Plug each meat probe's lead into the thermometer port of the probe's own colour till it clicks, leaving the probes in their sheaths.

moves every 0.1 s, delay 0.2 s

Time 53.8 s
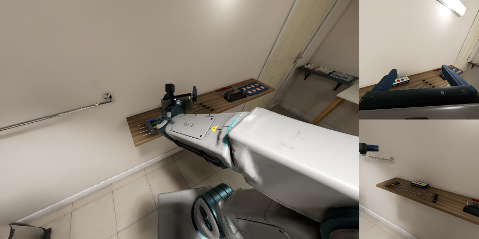C545 R505572369515507599595472488110e541524250

hold
B505500500
B519500500
B534500500
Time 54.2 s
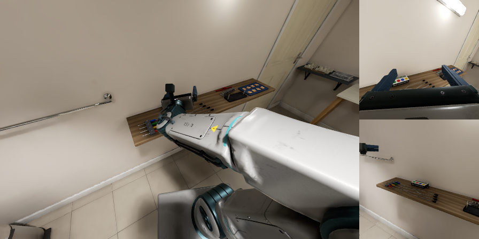C545 R505572369515507599595472488110e541524250

B544500500
B542500499
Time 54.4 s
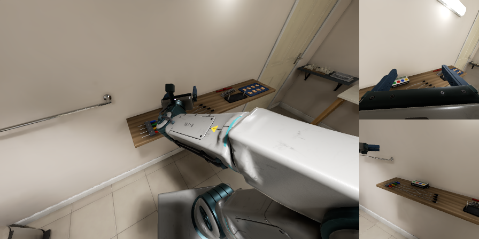C545 R505572369515507599595472488110e542524249

B530500499
B513500500
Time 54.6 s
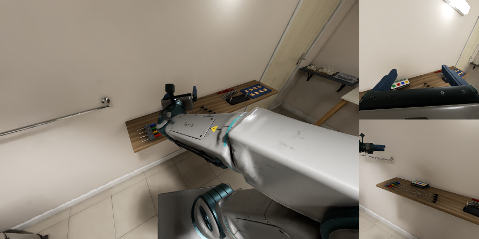C545 R505572369515508599595472488110e542524247

hold
hold
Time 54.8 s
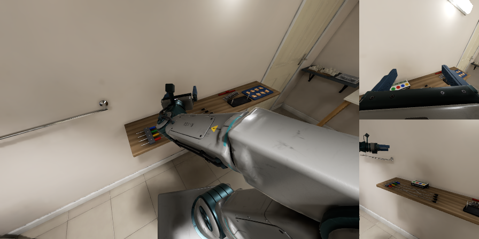C545 R505572369515508599595472488110e542524248

hold
hold
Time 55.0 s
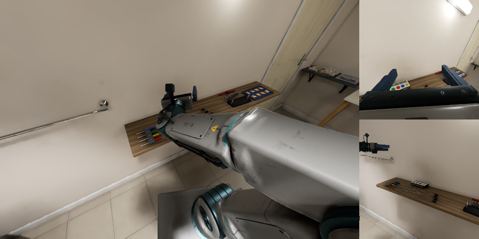C545 R505572369515507599595472488110e541524250

hold
R501500501500500500496
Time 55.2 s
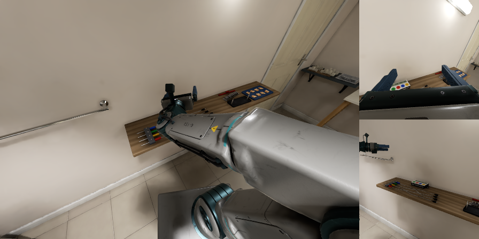C545 R505572369515507599595472488110e541524249

R503504508
R505508517499501501492
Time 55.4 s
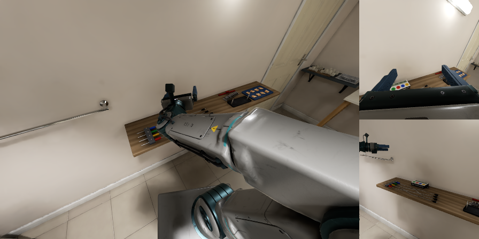C545 R505572369515507599595472488110e541524250

R509515528498502502500
R513520536496503504490
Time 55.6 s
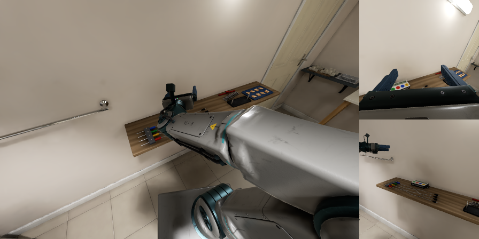C545 R506573371515508599595472488098e541524251

R517527542494506507500
R521532546492510510489
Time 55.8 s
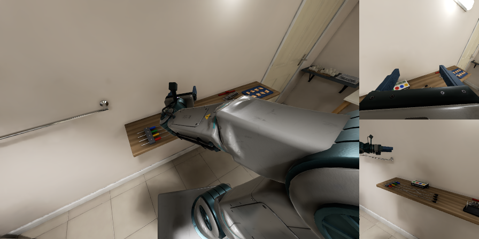C545 R508576378517510598596474486088e539523256

R523537546490511511500
R524539544490512511490
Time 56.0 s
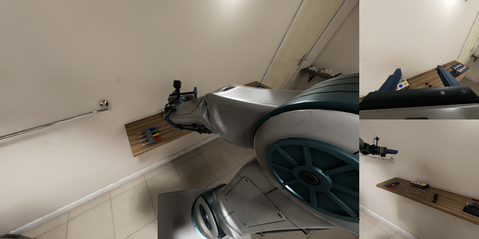C545 R512582387521516596596479482077e535522265

R524540541490513511500
R523542541491513511490
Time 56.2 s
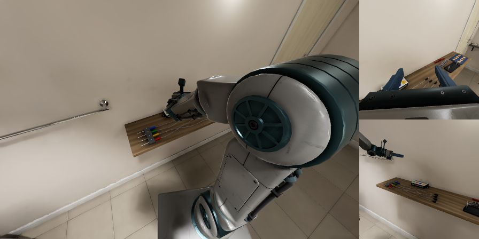C545 R517590396527525593596485476067e531522276

R523543540491513511500
R523544538491514511489
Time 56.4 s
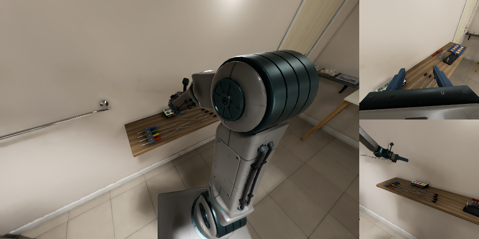C545 R522599405534534588594491467057e528524287

R521544537492515510500
R520545537492515509490
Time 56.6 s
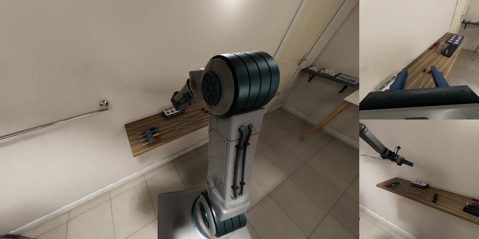C545 R527608414539542582591496458046e526527298

R519545537492515509500
R520545537493516509492
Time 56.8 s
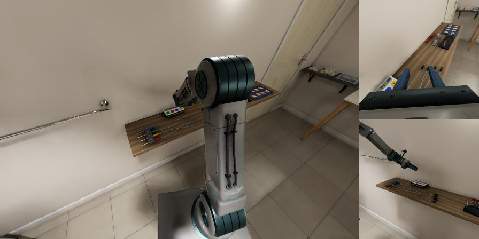C545 R531618422545549574586499448036e524531310

R519545536493517509500
R519546535493517508500
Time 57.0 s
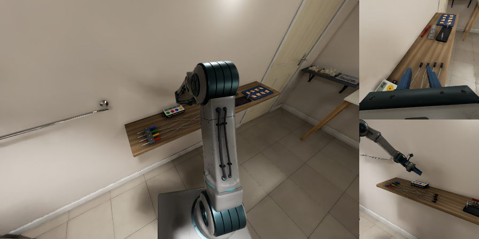C545 R535627429550557566579501439028e523538321

R520547533492519508500
R520546530492520508500
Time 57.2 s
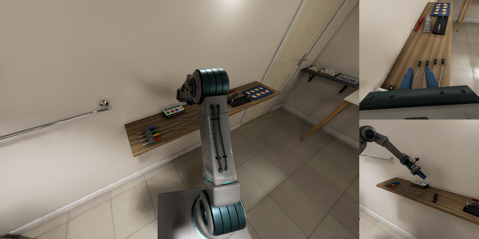C545 R539637437554563556571503429028e523546332

R519542526494517506500
R517536520496512504500
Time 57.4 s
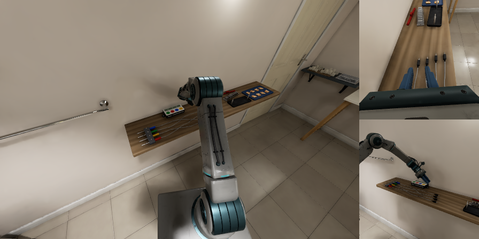C545 R543647444557569544560502420028e525557342

R513526513498506502500
R510517508500502501500
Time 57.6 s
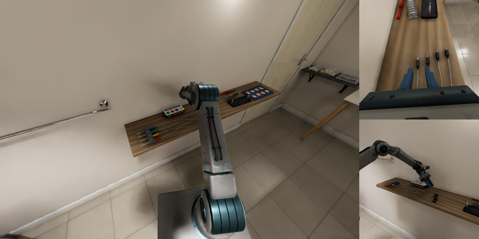C545 R547656449559573534550500413028e527569351

R505508504
hold
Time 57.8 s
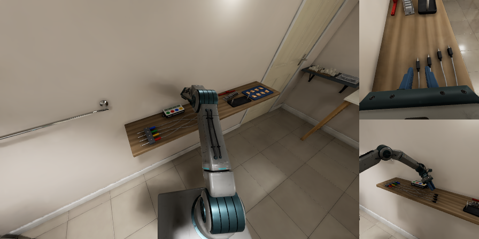C545 R550661451559575531547499412028e528576355

hold
hold
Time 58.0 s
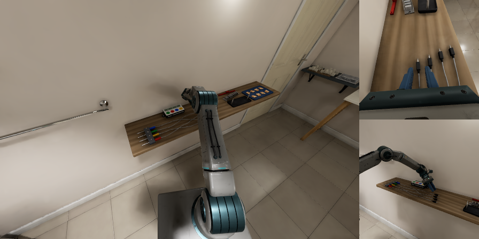C545 R551662452559575531547500411028e529578356

hold
R505507504
R510514507
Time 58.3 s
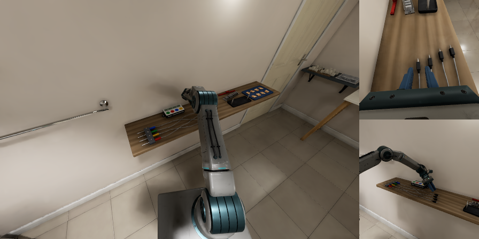C545 R551662452559575531547500412028e529578356

R512518507
R509517506500501500500
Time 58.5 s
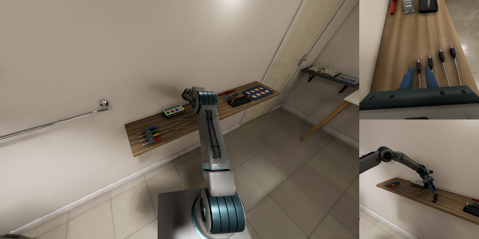C545 R552664453559575531547500412028e529579357

R504513503
R502511501500500500472
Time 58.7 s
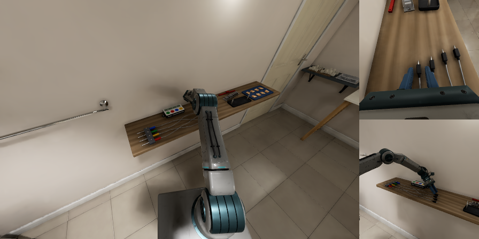C545 R554668454559575531547500411028e530583358

hold
R500502500
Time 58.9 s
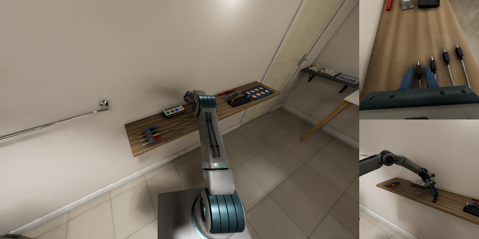C545 R555671455559575531546500411028e530586359

hold
hold
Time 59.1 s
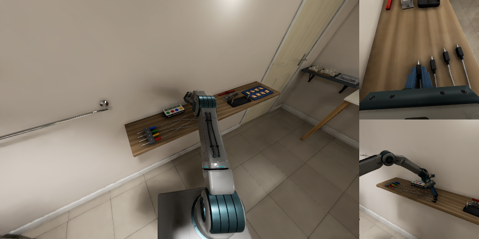C545 R555671455559574531546500411011e530586360

hold
R498493500
R496483499500501503500
R490472496500505510500
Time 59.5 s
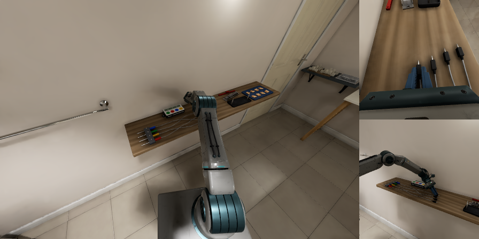C545 R555671455559574531546500411011e530587360

R483468493500508518500
R475469491500511524500e523478491
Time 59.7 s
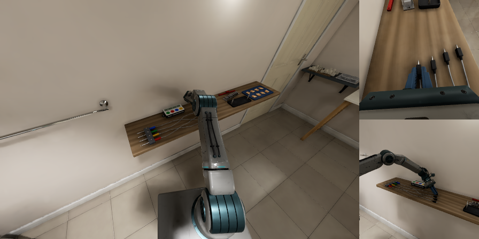C545 R554668455558575531546501411011e531584359

R469473489500513528500e524481491
R463477487500513530500
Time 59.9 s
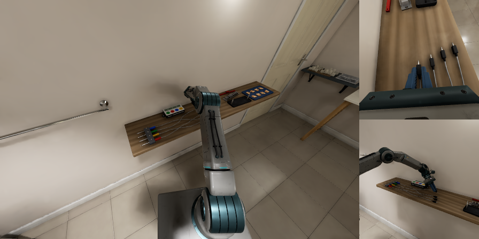C545 R551661454551582528540506409011e533579357

R457480486499513530500
R451483485499513530500
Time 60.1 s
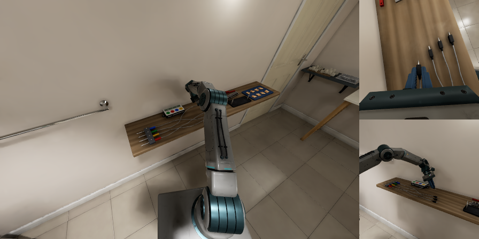C545 R545656451536590524530513405011e538575355

R448486485499513530500
R446489485500514530500
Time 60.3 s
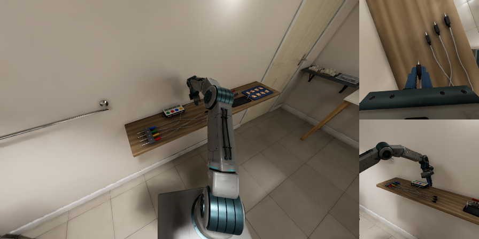C545 R536651448518596521517518403011e542572353

R445492486500514530500
R445495487500513531500
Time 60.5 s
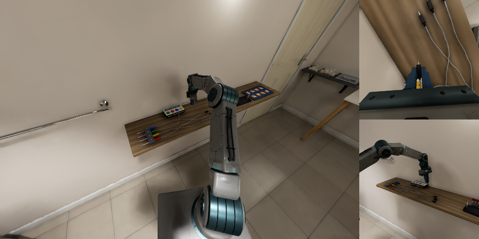C545 R525648445500598520504520402011e545568351

R447497488500513531500
R450501490500513530500
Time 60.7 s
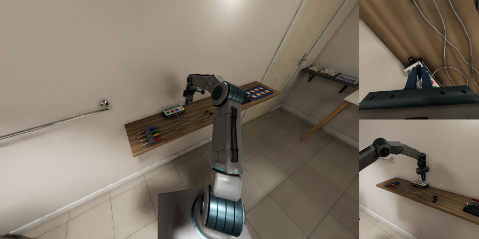C545 R514646442481596521489520403011e548566349

R453505491500513530500
R459510493499512527500
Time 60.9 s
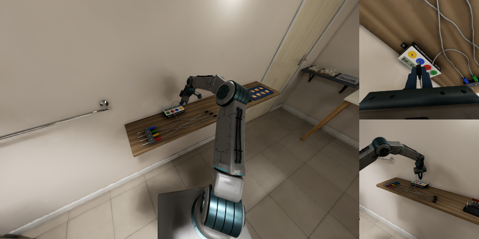C545 R502646440463590524476516404011e553565347

R466512495499510523500
R476515497500506514500
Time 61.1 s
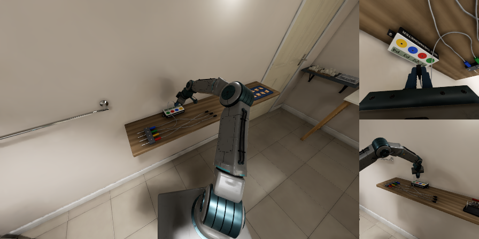C545 R492646438447580528465510407011e557567347

R485515499500503506500
R493510500500501502500
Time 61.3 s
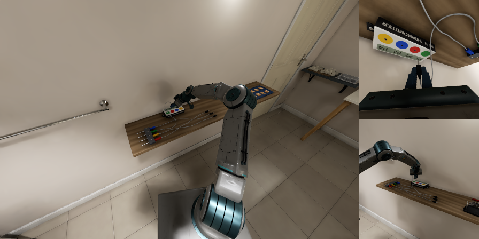C545 R485649437437571532457502410011e562571349

hold
hold
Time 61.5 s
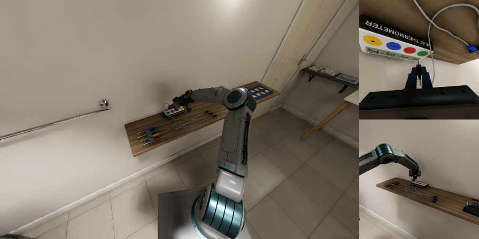C545 R482652437434567534455500411011e563575350

hold
R495503496
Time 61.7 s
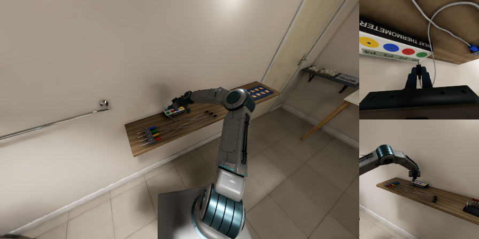C545 R481653437434567534454500411011e563576350

R492507493
R493508495
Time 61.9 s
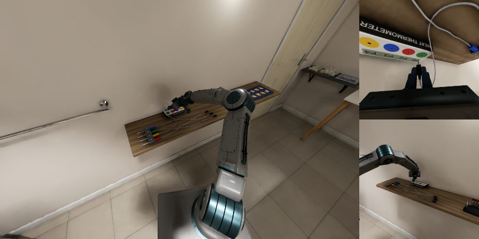C545 R481653437434567534454500411011e563576351

R498507498
R500505500
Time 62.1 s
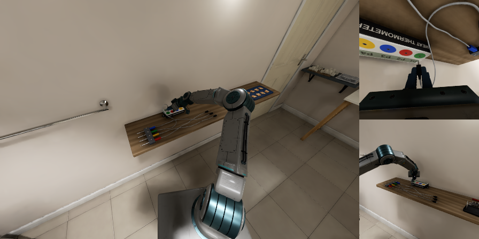C545 R479654435434567534454500411011e563576351

R500504500
R500504500
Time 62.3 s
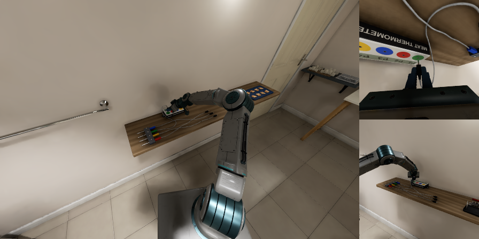C545 R479656435434567534454500411011e562576351

R500505500
R500506500
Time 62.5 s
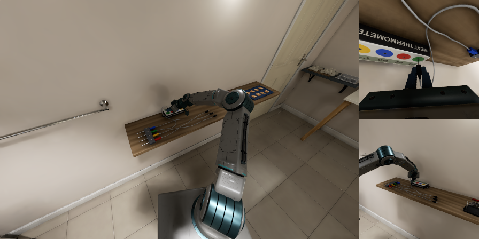C545 R479657435434567534454500411011e562577351

R500508500
R500510500
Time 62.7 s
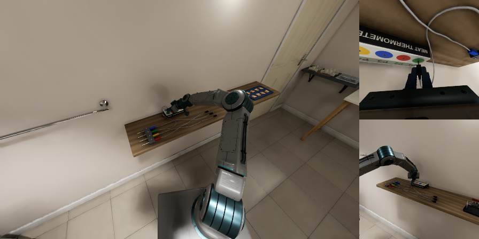C545 R479658435434567534454500411011e563578352

R500511500
R500512500
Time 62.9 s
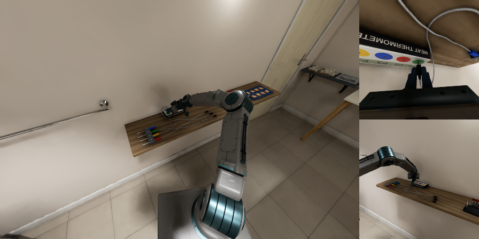C545 R479659435434567534454500411011e563578352

R500514500
hold
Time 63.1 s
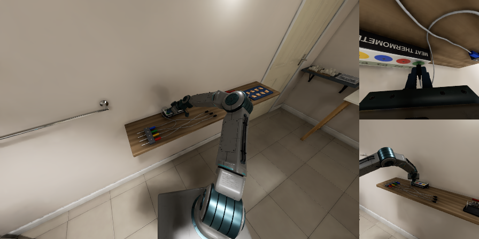C545 R479660435433566535454500411011e563580353

hold
hold
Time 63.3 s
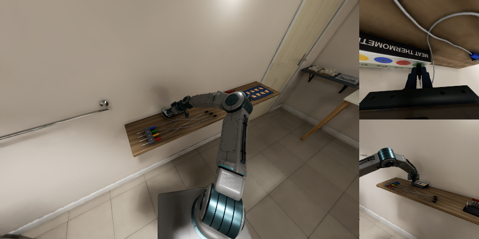C545 R479660436433566535454500411011e563580353

R500507500
R500503500
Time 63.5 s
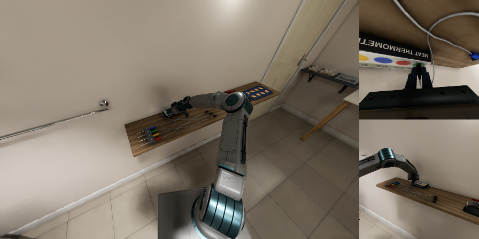C545 R479660436433566535454500411011e564581353

R499500500
R499497500
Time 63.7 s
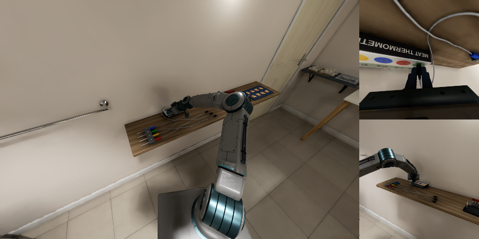C545 R479660435433566535454500411011e564580353

hold
hold
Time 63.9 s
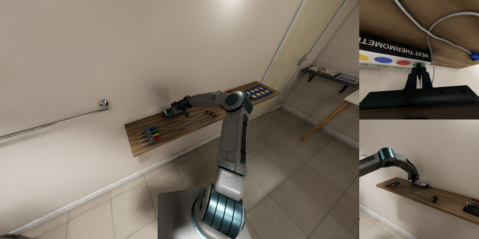C545 R479660435434567534454500411011e563580352

R500498500
R500500500501500501517
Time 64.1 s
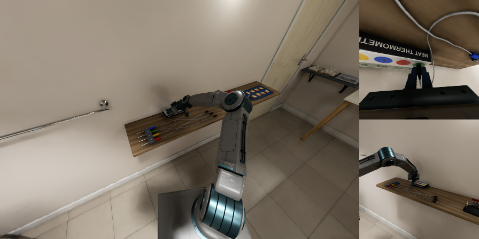C545 R479660435434567534454500411011e562579352

hold
hold
R500501499500500500500
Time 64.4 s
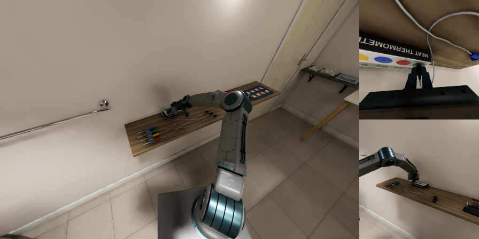C545 R479660435434567534454500411013e563579352

R501500499
R506494497
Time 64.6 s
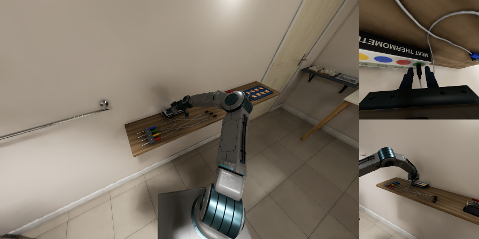C545 R479660435434567534454500411028e563579352

R514488495500500499500
R525482492500498496500
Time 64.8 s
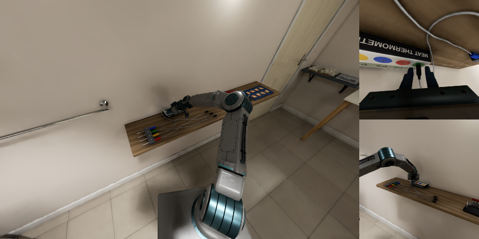C545 R479660435434567534454500411028e563579352

R533480491500496492500
R540480494500493484500
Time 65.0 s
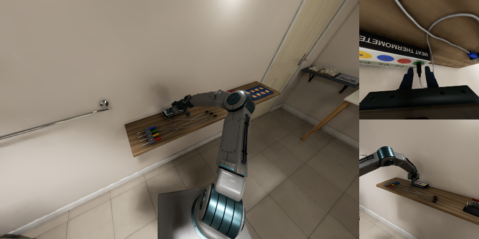C545 R481658434434567534454501411028e565577350

R542483496500489477500
R543487500500487473500
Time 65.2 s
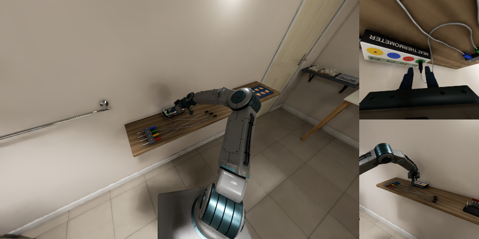C545 R488654432437570533457503410028e567572347

R544491503499487472500
R545494505500488471500
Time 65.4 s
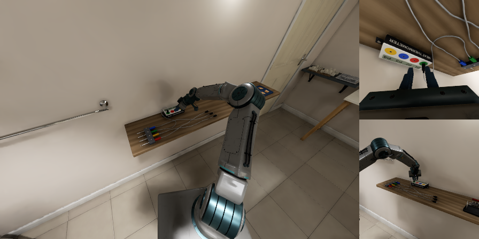C545 R497650431446579529464510407028e563565344

R544497506500488471500
R544500508500487471500
